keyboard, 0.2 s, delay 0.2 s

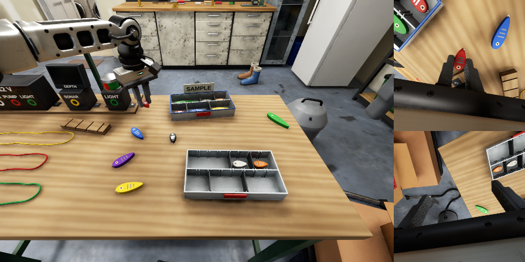R 308 134 168, 0 100 0, -98 0 18, 110. L -178 313 460, 0 100 0, -72 0 -69, 20. Base. Head 6 45. Camera 1222, 0 70 71, 100 0 0

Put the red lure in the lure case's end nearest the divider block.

L> d26 r1 s39 q7 x6
